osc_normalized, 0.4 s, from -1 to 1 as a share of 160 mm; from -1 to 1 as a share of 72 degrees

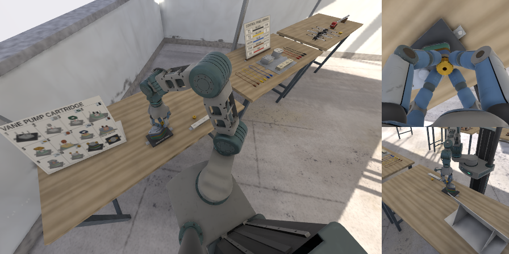R 479 102 111, 0 0 -100, -95 -32 0, 23, tips 0 -22 158, 20 0 158, 0 21 158, -22 0 158. Base. Camera 5 134 720, 51 -23 -83, -41 -91 0

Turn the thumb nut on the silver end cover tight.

[0.000, 0.000, -0.001, -0.002, -0.006, -0.476, 0.93, 0.000, 0.080, -0.044, -0.102, 0.000, -0.060, 0.000, -0.106, -0.063, 0.111, 0.000, -0.063, 0.000, 0.000, 0.000]
